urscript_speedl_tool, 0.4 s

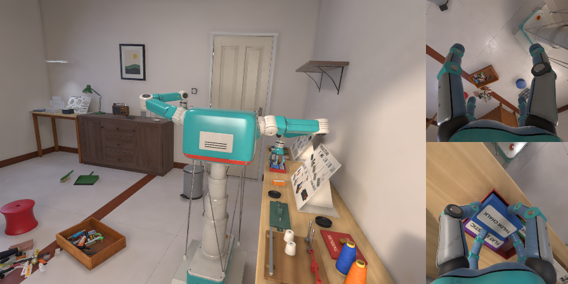R 482 542 1547, -10 99 -4, 23 7 97, 74, tips 0 -41 123, 33 0 123, 0 46 124, -33 0 124. L -221 317 1767, 0 100 0, 97 0 -25, 126, tips 0 73 123, 73 0 123, 0 -73 123, -73 0 123. Base. Camera 1373, 1 25 97, 100 -5 0

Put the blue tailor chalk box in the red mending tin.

speedl(in_tool([0.008, 0.009, 0.008, -0.02, -0.19, 0.00]), a=5) # right
rq_move(137) # right
set_thumb([0.000, 0.000, 0.000]) # right
set_index([0.000, 0.000, 0.000]) # right
set_middle([0.000, 0.000, 0.000]) # right
set_ring([0.000, 0.000, 0.000]) # right
speedl(in_tool([0.000, 0.000, 0.000, 0.00, 0.00, 0.00]), a=5) # left
rq_move(0) # left
set_thumb([0.000, 0.000, 0.000]) # left
set_index([0.000, 0.000, 0.000]) # left
set_middle([0.000, 0.000, 0.000]) # left
set_ring([0.000, 0.000, 0.000]) # left
set_base([0.000, 0.000, 0.000])
